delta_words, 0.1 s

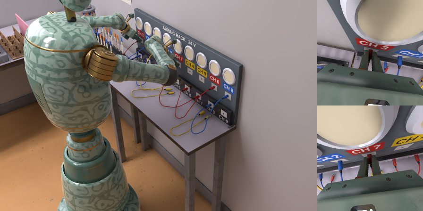R 41 990 1670, 52 78 36, 57 0 -82, 11. L -173 989 1979, 51 77 37, 58 0 -81, 11. Base. Camera 1149, -3 60 80, 100 5 0

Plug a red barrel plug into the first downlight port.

R right 2 tipaway 0 open 28 L down 1 near 1 open 26 B500500500
